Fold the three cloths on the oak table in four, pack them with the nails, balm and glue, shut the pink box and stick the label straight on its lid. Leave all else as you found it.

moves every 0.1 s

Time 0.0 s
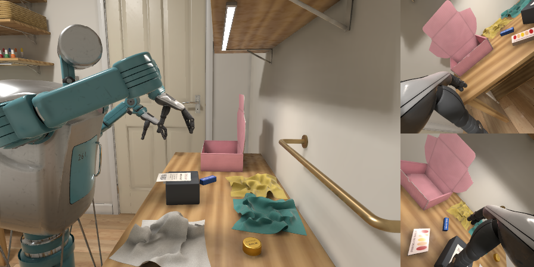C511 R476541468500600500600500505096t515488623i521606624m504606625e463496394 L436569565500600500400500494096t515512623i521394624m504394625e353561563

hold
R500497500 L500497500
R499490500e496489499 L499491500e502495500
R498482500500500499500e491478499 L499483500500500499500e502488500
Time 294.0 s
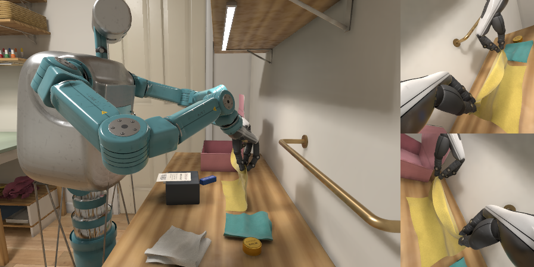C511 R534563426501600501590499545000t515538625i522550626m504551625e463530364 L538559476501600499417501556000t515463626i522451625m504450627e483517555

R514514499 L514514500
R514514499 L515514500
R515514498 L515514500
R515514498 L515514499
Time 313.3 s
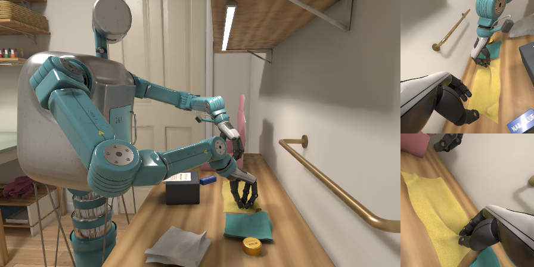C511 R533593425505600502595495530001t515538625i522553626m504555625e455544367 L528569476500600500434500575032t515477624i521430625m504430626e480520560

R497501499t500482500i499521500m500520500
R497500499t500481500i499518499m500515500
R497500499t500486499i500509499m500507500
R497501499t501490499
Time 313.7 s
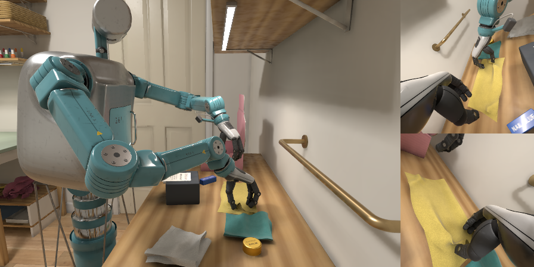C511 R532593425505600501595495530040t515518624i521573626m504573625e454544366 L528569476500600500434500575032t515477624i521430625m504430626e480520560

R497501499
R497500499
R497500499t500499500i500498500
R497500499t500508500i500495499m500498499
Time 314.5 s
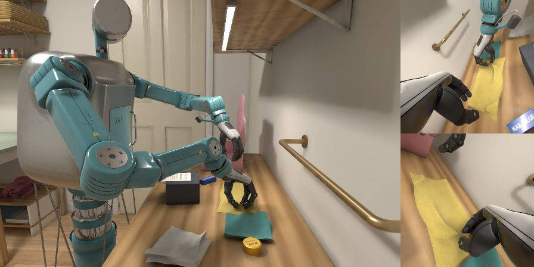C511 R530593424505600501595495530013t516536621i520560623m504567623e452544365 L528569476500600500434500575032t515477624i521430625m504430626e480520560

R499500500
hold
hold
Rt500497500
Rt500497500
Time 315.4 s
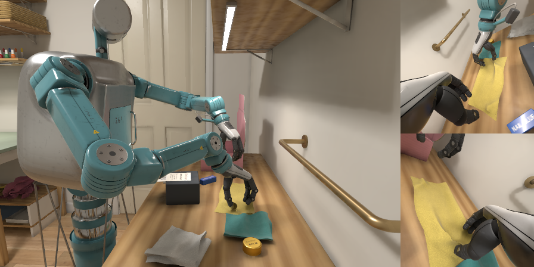C511 R530589424504600501595496532039t515519625i521573626m504573625e453542364 L528569476500600500434500575032t515477624i521430625m504430626e480520560

R503476502499492501500
R503476502499488502500
R505477503500485502500
R506478504500484501500
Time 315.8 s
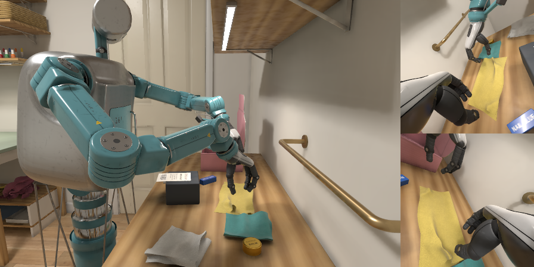C511 R531580425502600501589498546038t515520624i521573626m504573625e457537362 L528569476500600500434500575032t515477624i521430625m504430626e480520560

R507481505500485501500
R507484506499487501500
R507488505499489501500
R505491504500492501500
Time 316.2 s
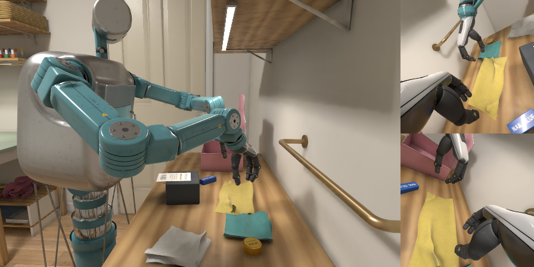C511 R534573428500600500577500564038t515520624i521573626m504573625e462532364 L528569476500600500434500575032t515477624i521430625m504430626e480520560

R503495503500495500500e505493502
R502497501500498500500
hold
hold
hold
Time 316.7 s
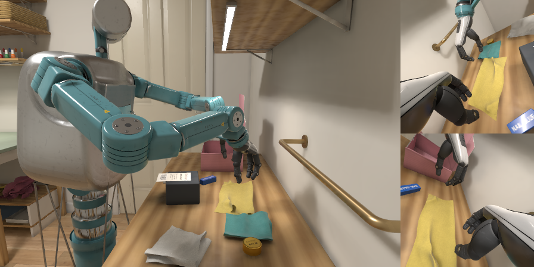C511 R535572428500600500575500566038t515520624i521573626m504573625e463530365 L528569476500600500434500575032t515477624i521430625m504430626e480520560

R499503498500503500500t500503500i500497500m500498500
R499506496500507501500t500505500i500495500m500496500
R499509495499511501500t500505500i500494500m500496500
R500511494499513501500t500504500i500494500m500496500
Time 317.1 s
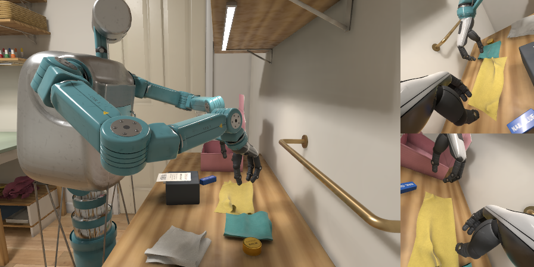C511 R534574427499600500581501559030t515524624i521569626m504570625e462531364 L528569476500600500434500575032t515477624i521430625m504430626e480520560

R499512494499514502500t500504500i500494500m500496500
R499513493499515502500t500504500i500494500m500496500
R499514494499515502500t500504500i500494500m500496500
R500514495499515501500t500504500i500494500m500496500
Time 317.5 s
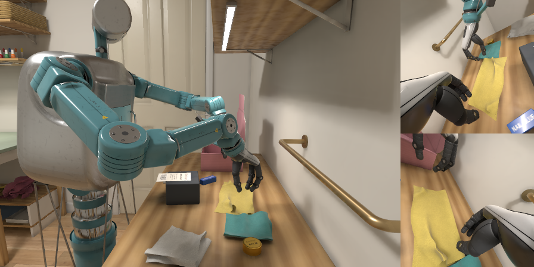C511 R534579424496600499591504541019t515529624i521561626m504565625e461534365 L528569476500600500434500575032t515477624i521430625m504430626e480520560

R499514496499515501500t500504500i500494500m500496500
R499514496499514501500t500505500i500494500m500495500
R499513497499513501500t500505500i500494500m500495500
R500512497499511501500t500505500i500495499m500495500
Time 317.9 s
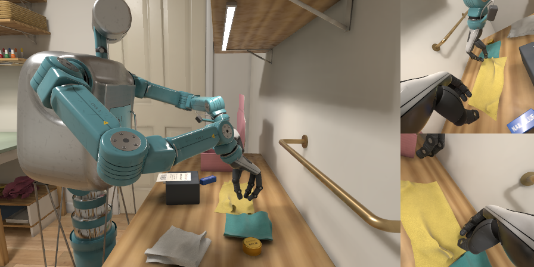C511 R533585422494600499598506521007t515534624i522554626m504559625e460538367 L528569476500600500434500575032t515477624i521430625m504430626e480520560

R500509498500509501500t500505500m500495500
R500507499500506501500t500505500m500495500
R500504499500503500500t500505500m500495500
Rt500501499m501500500
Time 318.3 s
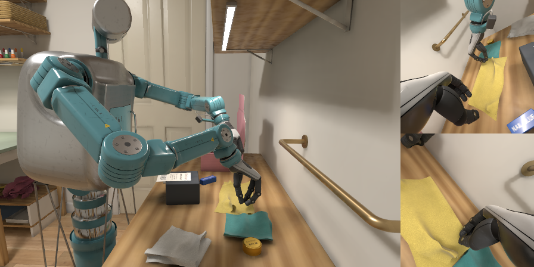C511 R533588422493600500599507511000t515540625i522551625m504553625e459539368 L528569476500600500434500575032t515477624i521430625m504430626e480520560

Rt501511496i499492497m500497498
Rt502523490i498484493m501493496
Rt503527488i498482492m500491496
R500501500t503517493i499487495m500496499
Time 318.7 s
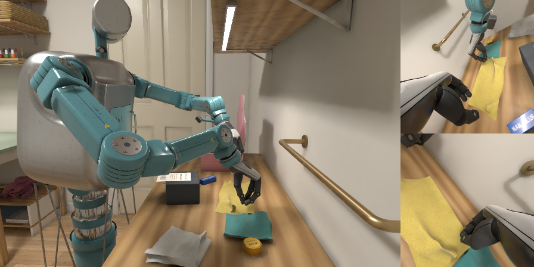C511 R533588421493600500599507511000t514543623i519551625m505550623e459539368 L528569476500600500434500575032t515477624i521430625m504430626e480520560

R500503500t503508497i502492497m500499500
R499506501t502499499i502498499m500502501
R499508501m500502501
R500509500i500499500
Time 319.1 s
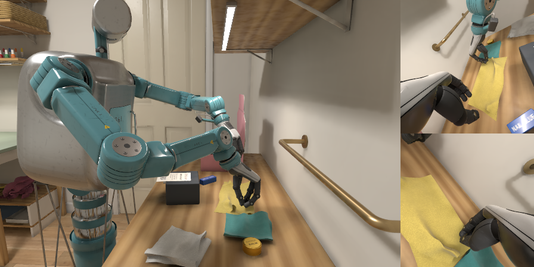C511 R533590422493600499599507511000t514541623i522551625m504551625e459540369 L528569476500600500434500575032t515477624i521430625m504430626e480520560

R500508500
R500507500
R500505500
R500503500t501502500i499498499
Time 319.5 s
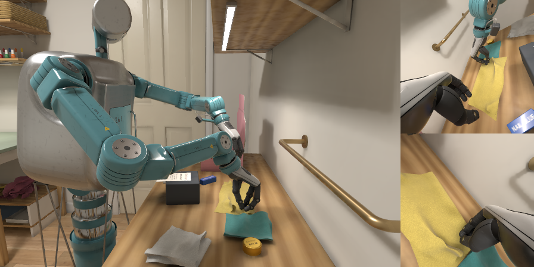C511 R533593422493600499599507511000t514541623i522551626m504552625e458541369 L528569476500600500434500575032t515477624i521430625m504430626e480520560

Rt502515495i498489495m500496498
Rt504528487i497480490m501491495
Rt506534481i497476487m501489494
Rm501490494
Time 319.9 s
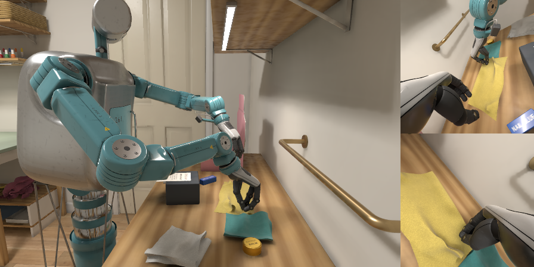C511 R533594422493600499599507511000t513545622i521549625m504550624e458541369 L528569476500600500434500575032t515477624i521430625m504430626e480520560

Rt507530483i497477487
hold
Rt506523488i498483491m500494496
Rt503500499i500503499m499509500
Rt502476503i501525502m499522501
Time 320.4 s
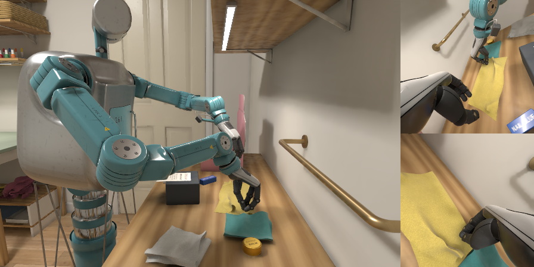C511 R533594422493600500599507511000t513547622i521550625m504553624e458541369 L528569476500600500434500575032t515477624i521430625m504430626e480520560

Rt503470503i501530501m500520501
Rt501473502i499527499m500518501
Rt500486500i499519498
Ri498512498
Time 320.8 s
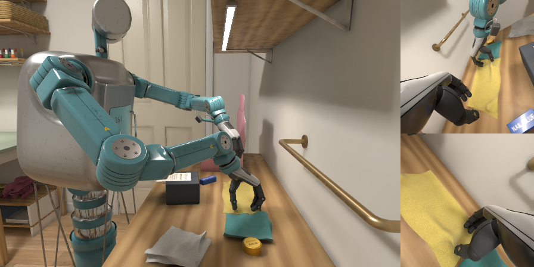C511 R533593422494600500599506511046t515517624i521580624m504575625e458541369 L528569476500600500434500575032t515477624i521430625m504430626e480520560

Ri499504500m500504500
Ri500496501m500504500
Ri501493501
Ri501494501m501503501
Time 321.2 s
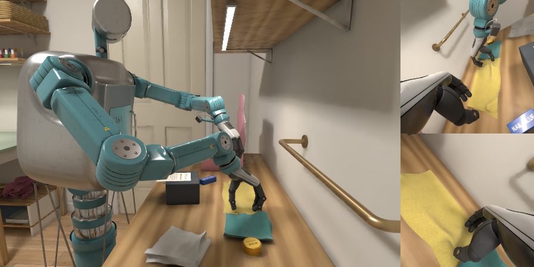C511 R533593422494600499599506511050t515515624i521582625m504578625e458541369 L528569476500600500434500575032t515477624i521430625m504430626e480520560

Rt500502500i501499501m500501501
Rt501506499i500498500m500499500
Rt501510499i500495500m500497500
hold
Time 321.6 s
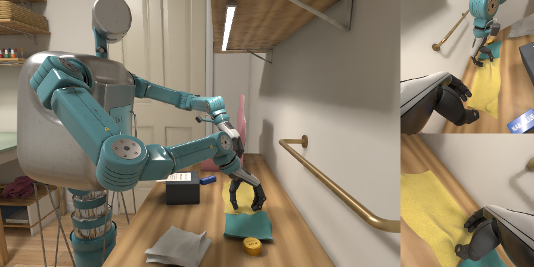C511 R533593422494600500599506511040t516522623i521578625m504577625e458541369 L528569476500600500434500575032t515477624i521430625m504430626e480520560

Rt500504500i500497500m500497500
Ri500498500m500497500
Rt499499501i500499500
hold
Rm500499500
Ri500499500
Rm500499500
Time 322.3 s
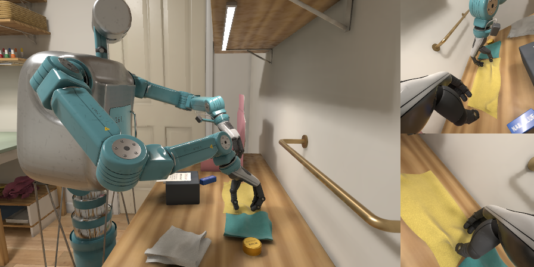C511 R533593422494600500599506511036t515523624i521576625m504573625e458541369 L528569476500600500434500575032t515477624i521430625m504430626e480520560

R500498500 L500500500500501500500
R500493499500499500500 L500501500500502500500
R500485500500497499500 L500501499500503500500
R500480500500494499500e503489491 L500502498500505500500
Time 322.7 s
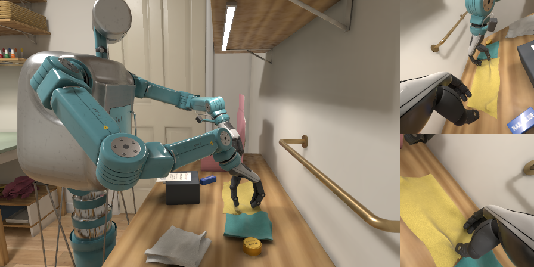C511 R533590422494600499599506513036t515523624i521576625m504572625e459540368 L528570476500600500436500577032t515477624i521430625m504430626e480520560

R500479501500490499500t500492500i500503500m500506500 L500502497500506499500
R501482501499487498500 L500502497501505499500
R501485502499485498500 L499502497501505499500
R501487503500484499500 L498502497500505498500
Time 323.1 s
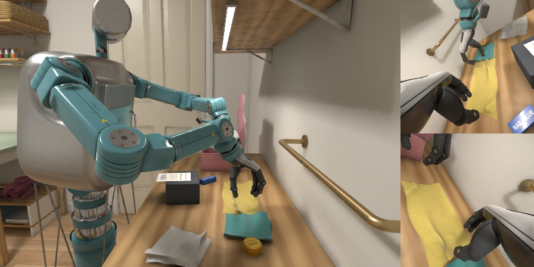C511 R534582422497600498595503530047t515516624i521578625m504578625e460536365 L528570475501600501442500582032t515477624i521430625m504430626e480520559

R502488504500484499500 L498503497500505498500
R503488505500484498500 L499503497501505499500
R504490506500484498500 L499502497501505499500
R504491507500484499500 L498502497500505498500
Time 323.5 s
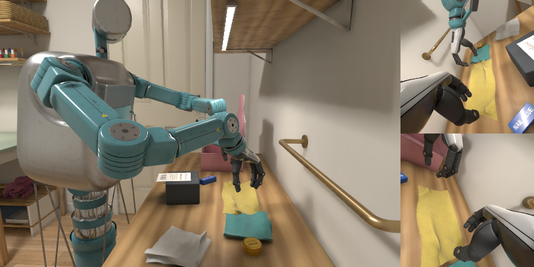C511 R535577424500600497585502552048t515516624i521578625m504578625e461532364 L527571474503600501448501586032t515477624i521430625m504430626e481521558

R504493509500484499500 L498503497500505498500
R505494510500484499500 L498503497500506499500
R505495509499485499500 L498502496501505499500
R505497508499487498500 L498502497501504499500
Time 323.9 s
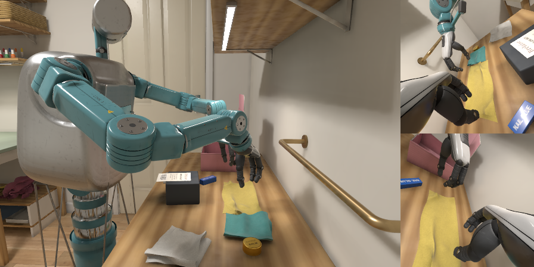C511 R537574428503600496570501572048t515516624i521578625m504578625e464530366 L527573472506600502456501590032t515477624i521430625m504430626e481521558

R504498507500490499500 L498502498500503499500
R503500505500493499500 L498502498500503499500
R502500503500495499500
R501500501500498500500
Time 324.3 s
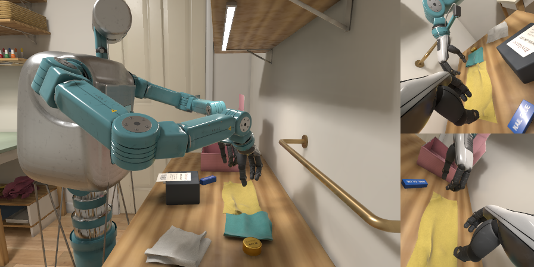C511 R538574430504600497562500578048t515516624i521578625m504578625e466530368 L526573472507600502459502591032t515477624i521430625m504430626e481521557

hold
hold
R502500504500497499500t500501500 L500500495500503500500t500502500i500497500m500497500
R505501508500493498500i500499500m500499500 L499502489500506499500t500506500i500493500m500493500
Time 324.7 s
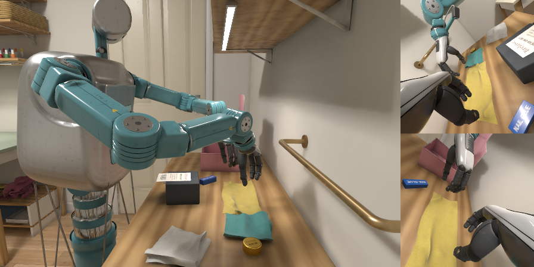C511 R539574431505600497561500579048t515516624i521578625m504578625e467530369 L526573471507600501460502592033t515478624i521429625m504429626e481521557

R508503512500489498500 L499504482500510498500
R510505514500486497500 L498507478500513498500
R509507514500484496500i500499500 L498509477500515497500
R508509513500484496500 L498511478499515497500
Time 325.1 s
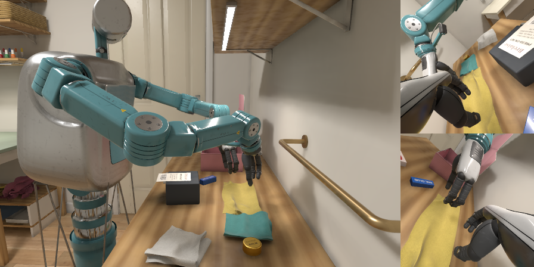C511 R543576436509600498545498589046t515517624i521577625m504577625e470530376 L525576462510599500477502597045t515483624i521423625m504423626e483523549

R507510513499484496500 L498512479499515497500
R506511512499484497500 L499512479500515498500
R505513510500486498500 L499514480500513498500
R504515509500489499500 L500515480500511499500
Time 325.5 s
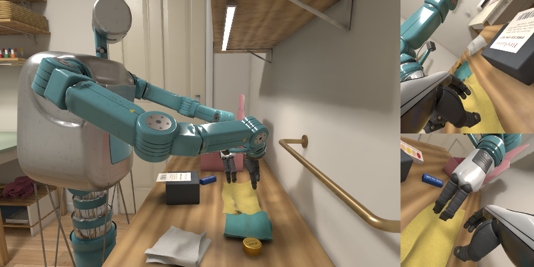C511 R546582442514599501522496598046t515517624i521577625m504577625e473530384 L525582452514599497500503600045t515483624i521423625m504423626e485526540

R502518508500490499500 L500518483500511500500
R502520507500491499500 L500520486500510500500
R501521503500495500500 L500520492500506499500e498507485
R500519501 L500519497e498506492
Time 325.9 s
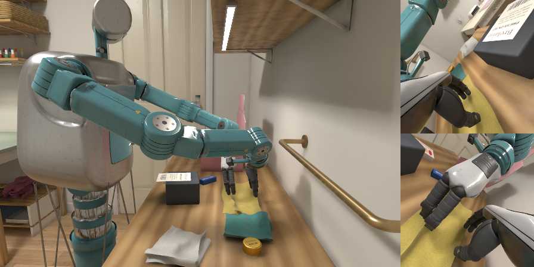C511 R546590444514599502512496599046t515517624i521577625m504577625e475532393 L525590447513599495512503599045t515483624i521423625m504423626e484530531

R500515500 L500515500
R500511500 L500511500500500500500
hold
R500503500 L500503500
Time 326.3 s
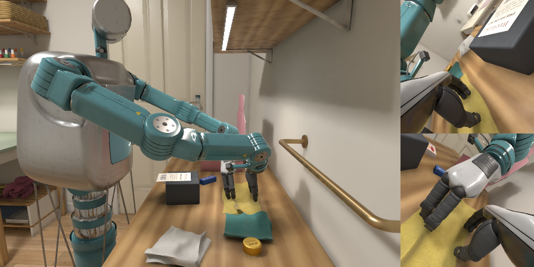C511 R546593444514599502512496599046t514516624i521577625m504577625e475533395 L525593447514599495512503599045t515483624i521423625m504423626e484531530

hold
Rt501501500 L500503501
hold
Rt501506500i500495500m500495500 Lt500494500i500506500m500506500
Rt501511500i500489500m500490500 Li500511500m500511500
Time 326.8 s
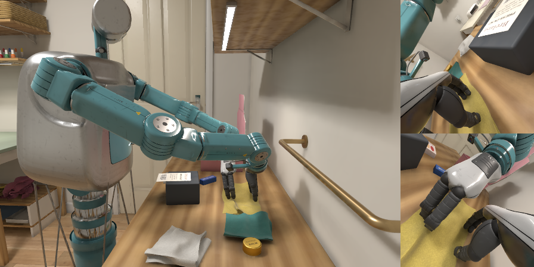C511 R546593444514599502512497599042t515518624i521574625m504574625e475533395 L525593447514599495512503599041t515482625i521426625m504426626e484531530

Rt501504500i500498500m500500501 Li500505500m500506500
Rt501508499i500497499m500499500 Lt501495500i500506500m500505500
Rt501510498i500495499m500498499 Lt501495500
hold
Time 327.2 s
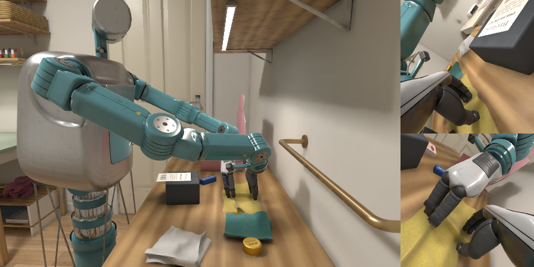C511 R546594444514599502512497599027t515527623i521567625m504571625e475533395 L525593447514599495512503599030t515478625i521433626m504433626e484531530

Lt500494500
R500501499500500500500t501504500i500498500m500498500 Lt501495499i500503499m500503499
Rt501503500i500498500m500498500 Lt501491498i500506499m500504499
Rt501503500i500498500m500497500 Lt501491498i500507499m500505499
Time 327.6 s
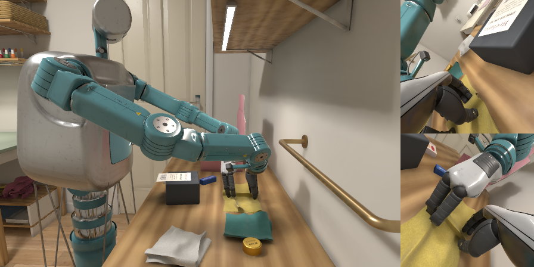C511 R546594444514599502512497599019t515532623i521564625m504568624e475533395 L525593447514599495512503599020t515472624i520437625m504436625e484532530

Rt501503500i500497500m500497500
Rt500503499i500497499m500497500 Lt500498500
Rt500502500 Lt500501500
Rt500499500i500500501 Li501500500
Rt500497501i500502501 Lt500502501
Lt500502501i500499501
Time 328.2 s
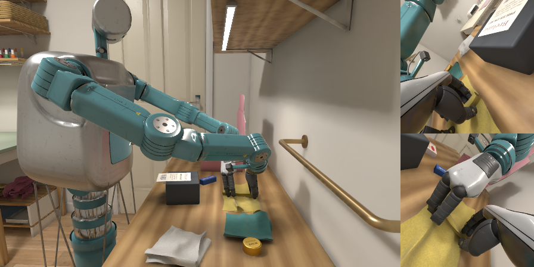C511 R546594444514599502512497599015t515534623i521562625m504564624e475533395 L525593447514599495512504599015t515469624i521440624m504439624e484532530

Lt500502501
Rt500497501m500500501 Lm500501501
Rt500498501 Lt500499500
Rt500502500i500498500m500499500 Lt500495499i500503499m500503500
Rt501505499i500496499m500498499 Lt501492498i500505499m500504499
Rt501505499i500496499m500497499 Lt501493498
